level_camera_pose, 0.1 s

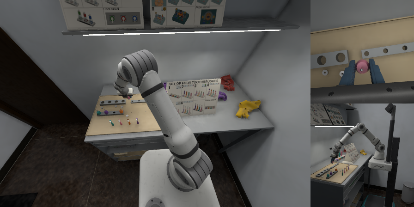R -228 645 605, -1 92 39, 100 0 1, 28. Base. Camera 759, 0 77 63, 100 0 0
R443661401499592539600500501028 B500500500

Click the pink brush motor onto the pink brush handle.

R454660409502592539600500496000
